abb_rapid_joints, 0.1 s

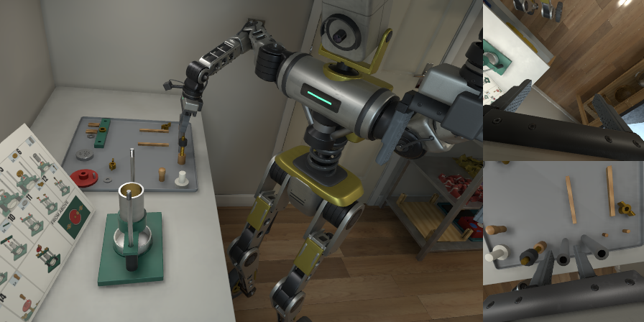R joints 89 128 -115 135 -115 64 43, 182 -458 119, 15 -8 -98, -51 -86 -1, 36. L joints -23 139 42 72 132 -109 17, 415 342 535, 0 0 -100, 0 100 0, 110. Torso joints 453. Base. Camera 813 385 739, -62 -53 -57, -72 67 17
T_ROB_R: MoveAbsJ [89.0,128.3,-115.0,135.1,-115.4,64.0,43.0], vmax, fine, tool0;
T_ROB_R: g_MoveTo 35.8;
T_ROB_L: MoveAbsJ [-22.7,139.4,41.6,71.8,131.8,-108.8,17.0], vmax, fine, tool0;
T_ROB_L: g_MoveTo 110.0;
Set_torso [453.3];
Set_base [0.0,0.0,0.0];

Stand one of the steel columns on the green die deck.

T_ROB_R: g_MoveTo 31.9;
Set_base [-0.2,0.0,0.0];
